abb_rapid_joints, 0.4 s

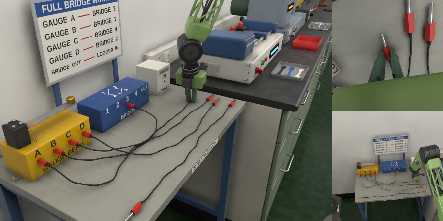R joints 17 52 107 -25 24 123, 788 -264 -1, -7 -16 -98, -90 44 0, 15. Torso joints 685. Base. Camera 831 842 542, 5 -88 -47, -100 -5 0
MoveAbsJ [16.8,52.3,107.1,-25.2,24.1,122.8], vmax, fine, tool0;
g_MoveTo 14.9;
Set_torso [685.4];
Set_base [0.0,0.0,0.0];

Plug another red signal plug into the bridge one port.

MoveAbsJ [16.9,52.1,107.2,-24.8,24.2,122.4], vmax, fine, tool0;
g_MoveTo 7.8;
